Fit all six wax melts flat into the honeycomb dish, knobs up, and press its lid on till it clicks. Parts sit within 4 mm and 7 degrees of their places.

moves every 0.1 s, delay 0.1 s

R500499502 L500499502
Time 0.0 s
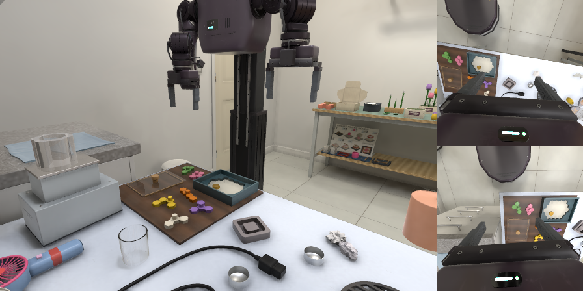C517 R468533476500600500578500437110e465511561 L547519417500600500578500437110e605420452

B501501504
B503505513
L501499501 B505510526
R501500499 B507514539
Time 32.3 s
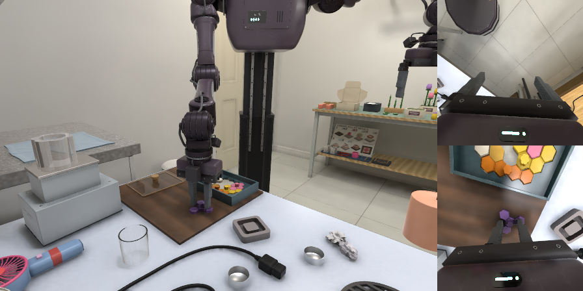C517 R488587399500600500592500461030e489507486 L645520430500600500600500494110e671420492

hold
R499499501
hold
hold
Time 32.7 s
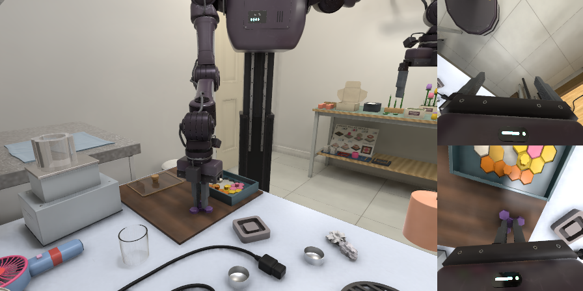C517 R488588399500600500592500461012e489507486 L645520430500600500600500494110e671420492

hold
R499497501
R499484501
R500472503500499500500
R504474510500494500500
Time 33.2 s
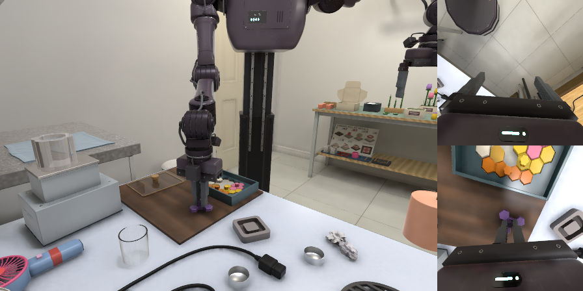C517 R488585399500600500592500461011e489508487 L645520430500600500600500494110e671420492

R508484520500488500500
R515492533500479500500
R521497545500471500500
R524500551500468500500
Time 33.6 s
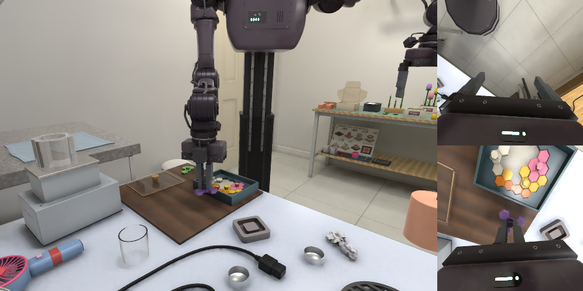C517 R490577404500600499596500473011e488511498 L645520430500600500600500494110e671420492

R523502549501469500500
R518505537501476500500
R511507524500485500500
R505505512500492499500
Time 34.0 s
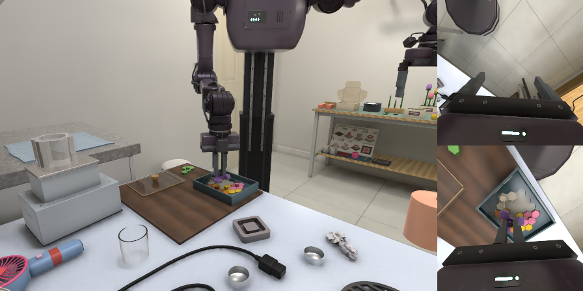C517 R501577425500600500598501519011e485512516 L645519431500600500600500494110e671420492

hold
hold
hold
R499506501
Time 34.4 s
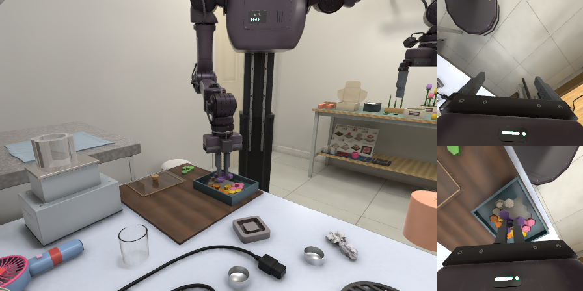C517 R503579430500600500595500530011e485512518 L645520430500600500600500494110e671420492

R499513502
R499513501
R499509500
R500506501
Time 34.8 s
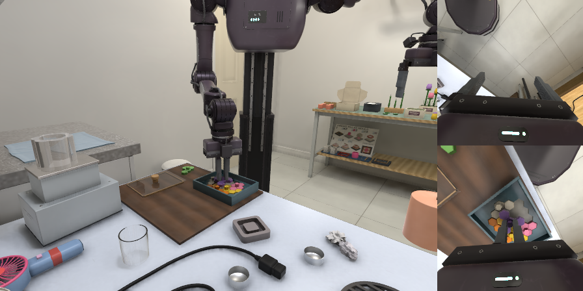C517 R503583430500600500596500529011e485512517 L645519430500600500600500494110e671420492

R500505501
R499505501500500500500
R499503501
hold
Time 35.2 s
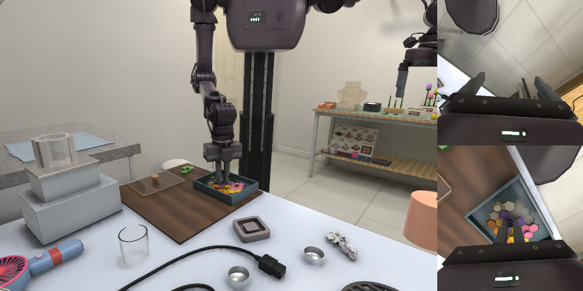C517 R503586430500600500596500529011e484512517 L645520430500600500600500494110e671420492

hold
hold
hold
R500500502
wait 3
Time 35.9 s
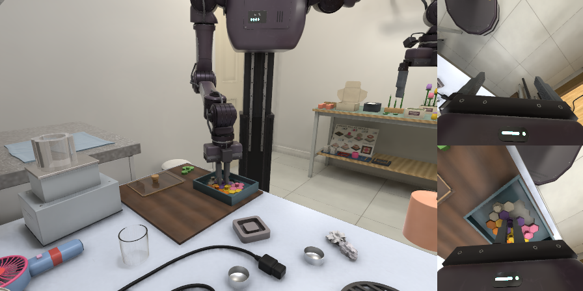C517 R503586430500600500596500529011e484512517 L645519430500600500600500494110e671420492

R499501501500500500510
R499501501500500500508
hold
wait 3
R499494501
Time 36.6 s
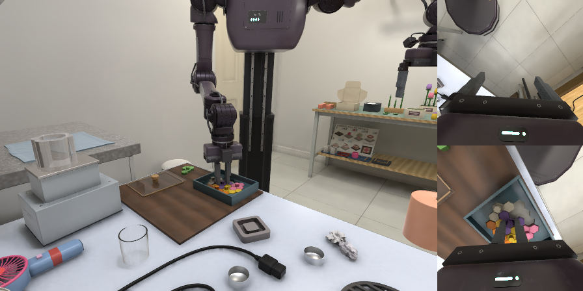C517 R503587430500600500596500529019e484512517 L645519430500600500600500494110e671420492

R499482501
R496478504500501500511
R489484512500502500500
R480491523500504500500
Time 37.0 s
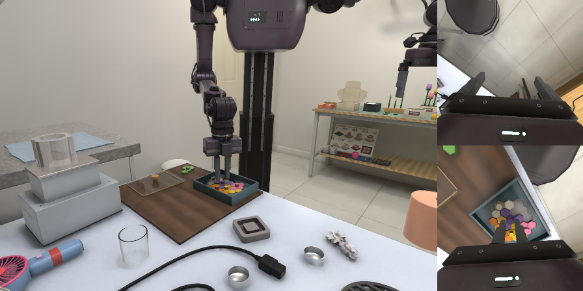C517 R502581430500600500596500529019e485512519 L645520430500600500600500494110e671420492

R471496532500506500500
R464498538500508500500
R461499542500509500500
R461501543500509500500
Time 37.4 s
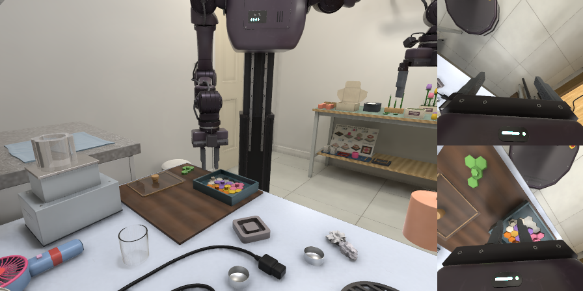C517 R490578443500600500598500520030e485509533 L645519430500600500600500494110e671420492

R463503540500508500500
R469506534500507500500
R477509525500505501500
R485508515500503501500
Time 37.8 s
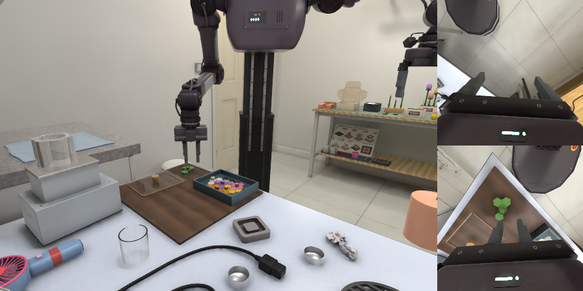C517 R475579460501600500600499508030e494503546 L645519431500600500600500494110e671420492

R493504507
hold
R499500501
hold
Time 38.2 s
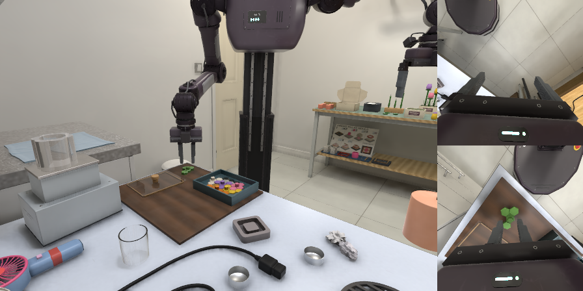C517 R471582464500600500600500505030e495502548 L645519430500600500600500494110e671420492

R499504501e495502498
R499512500e492503496
R499515499e492503495
R500512500e494502496
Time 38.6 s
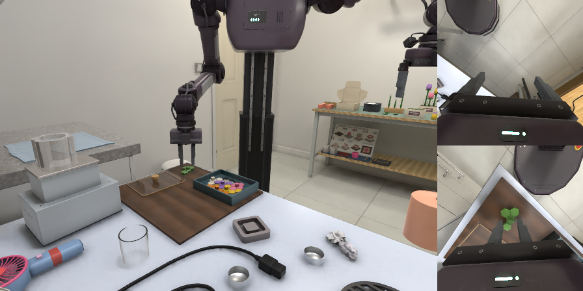C517 R471584464500600500600500505030e493503547 L645519430500600500600500494110e671420492

R500506501500500499470e497501497
Re499501498
R499500501
hold
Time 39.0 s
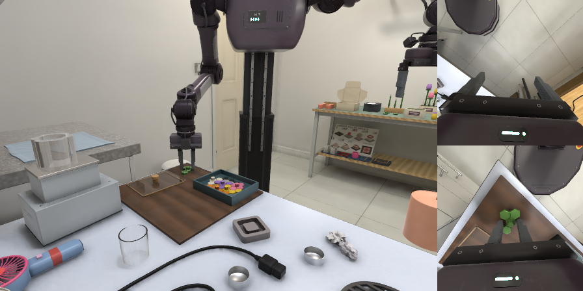C517 R471588464500600500600500505030e492503546 L645519430500600500600500494110e671420492

hold
hold
R499492500
R499478500
